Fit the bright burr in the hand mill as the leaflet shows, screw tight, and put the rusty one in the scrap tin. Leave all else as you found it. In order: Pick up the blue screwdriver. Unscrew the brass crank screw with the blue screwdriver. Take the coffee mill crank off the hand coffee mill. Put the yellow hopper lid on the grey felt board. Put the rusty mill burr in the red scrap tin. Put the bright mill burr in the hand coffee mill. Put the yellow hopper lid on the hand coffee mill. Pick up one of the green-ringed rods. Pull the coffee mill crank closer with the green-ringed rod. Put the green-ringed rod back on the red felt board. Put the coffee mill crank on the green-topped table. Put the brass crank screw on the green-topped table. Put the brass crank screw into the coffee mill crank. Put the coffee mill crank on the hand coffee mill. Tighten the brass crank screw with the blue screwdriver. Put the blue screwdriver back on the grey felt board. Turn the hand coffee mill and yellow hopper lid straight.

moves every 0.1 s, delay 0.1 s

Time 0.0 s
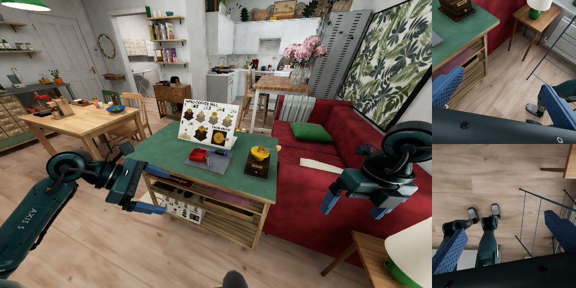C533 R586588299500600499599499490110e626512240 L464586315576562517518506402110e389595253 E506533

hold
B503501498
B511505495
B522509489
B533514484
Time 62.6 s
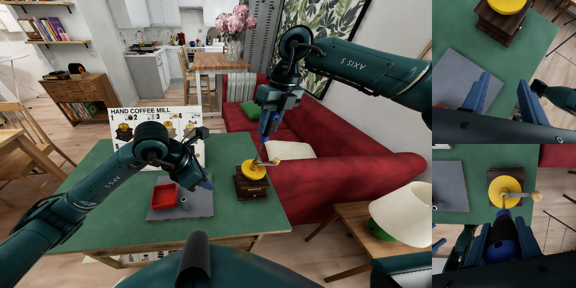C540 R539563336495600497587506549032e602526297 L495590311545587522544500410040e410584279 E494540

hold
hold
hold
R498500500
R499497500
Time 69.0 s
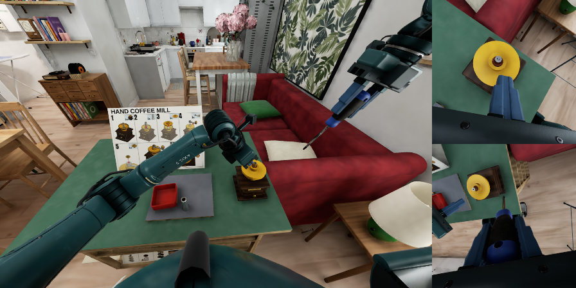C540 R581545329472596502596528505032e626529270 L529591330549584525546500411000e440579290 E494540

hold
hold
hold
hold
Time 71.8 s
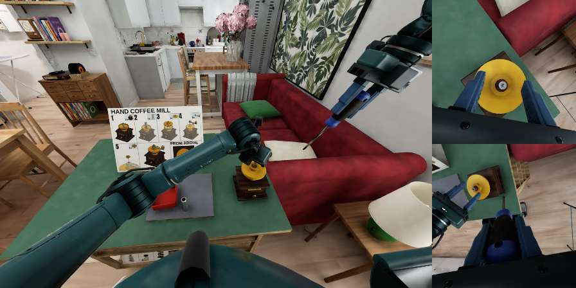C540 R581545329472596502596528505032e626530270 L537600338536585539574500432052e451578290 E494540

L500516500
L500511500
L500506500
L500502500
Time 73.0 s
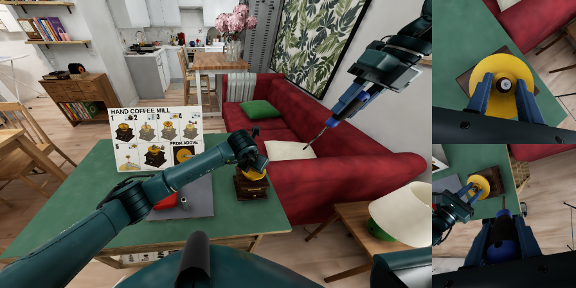C540 R581545329472596502596528505032e626530270 L537606338537584539574500432032e450581289 E494540

hold
L500496500
L500490500
L500481500
L500474500
L500469500
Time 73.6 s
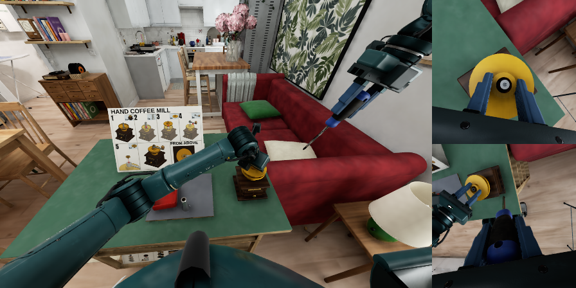C540 R581545329472596502596528505032e626530270 L536600338537584539574500432032e450577291 E494540

L499469500
L494472500
L487477500500499500500
L473487500500497500500e483502501
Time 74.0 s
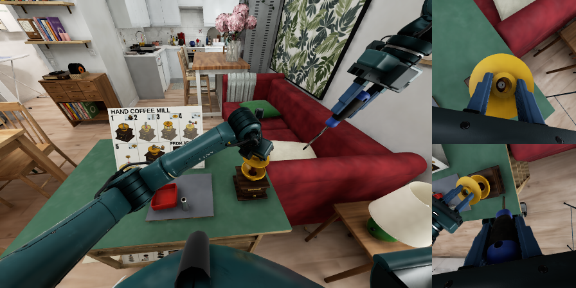C540 R581545329472596502596528505032e626530270 L535588338537584539574500432032e450572293 E494540

L462497500500496500500
L456509501500495500500
L456517501500494501500
L458526500500494501500
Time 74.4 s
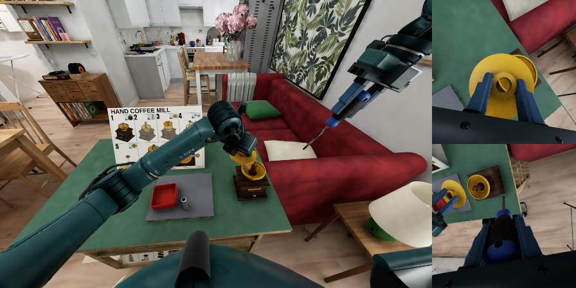C540 R581545329472596502596528505032e626529270 L519588338534584542578500437032e436577291 E494540

L461533500499494500500
L462536500499494500500
L462536501500494500500
L463536500500494500500
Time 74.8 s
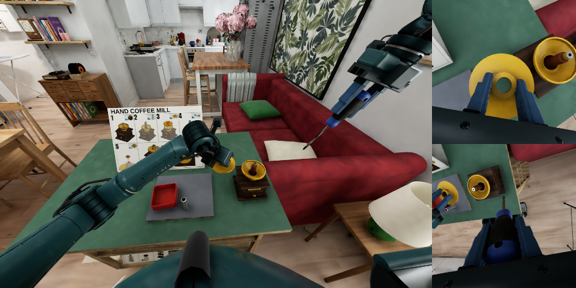C540 R581545329472596502596528505032e626529270 L502602338530585544583500444032e422585283 E494540

L463537500500494500500
L464537500500495500500
L467536500500495500500
L475535500500496500500
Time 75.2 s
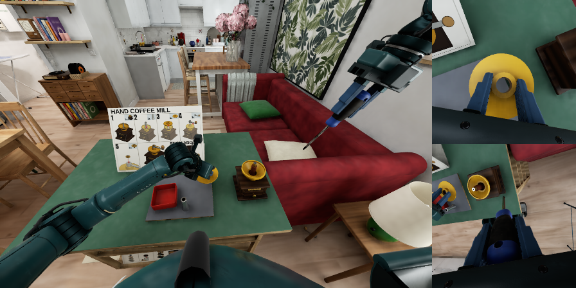C540 R581545329472596502596528505032e626529270 L487617338527584546587499451032e410590272 E494540

L484534501
L493529501500499501500
L498523500
L500514499
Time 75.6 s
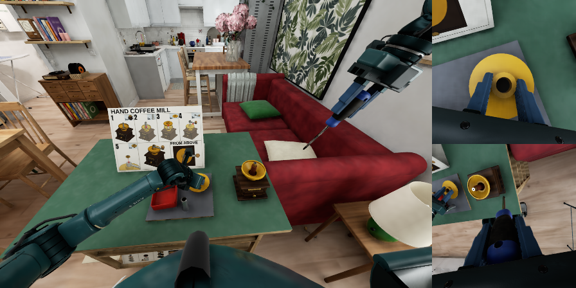C540 R581545329472596502596528505032e626529270 L481631338525585547589500454032e408594267 E494540

L500507500
hold
hold
hold
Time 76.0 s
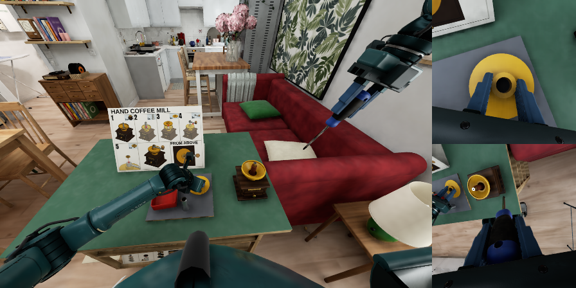C540 R581545329472596502596528505032e626529270 L481633338525584547589500454032e408594267 E494540

L500500500500500500500
hold
hold
hold
L500500500500500500520
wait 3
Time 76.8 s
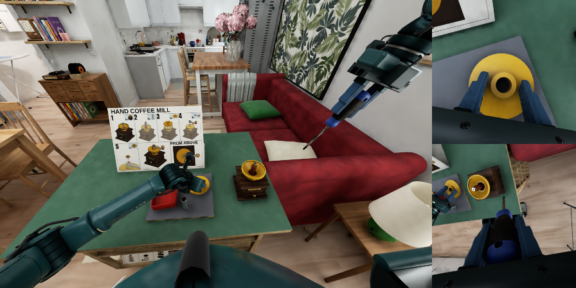C540 R581545329472596502596528505032e626529270 L481633338525584547589500454052e408594267 E494540

hold
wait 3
L500496500
L500490500
L500479500
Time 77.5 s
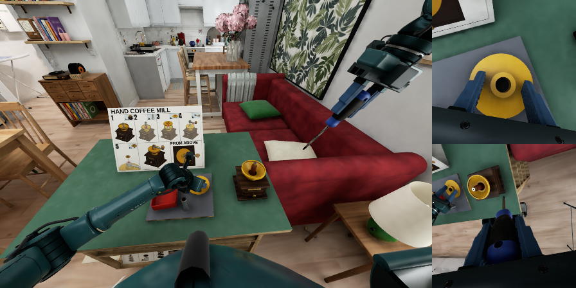C540 R581545329472596502596528505032e626529270 L481631338525584547589500454052e408594267 E494540

L501471500500500500488
L506468500500501500500
L515468500500502500500
L527470500500504500500
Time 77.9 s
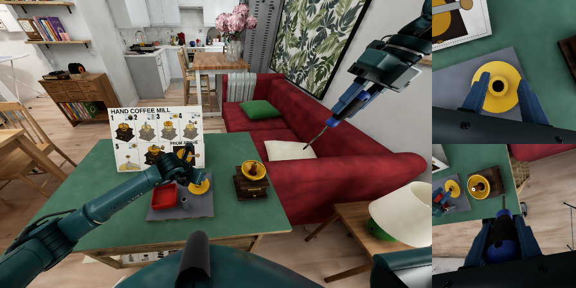C540 R581545329472596502596528505032e626529270 L484619338526584547588500453040e409590272 E494540

L537473500500505500500
L543475500499506500500
L545475499499506500500
L545475500500507500500
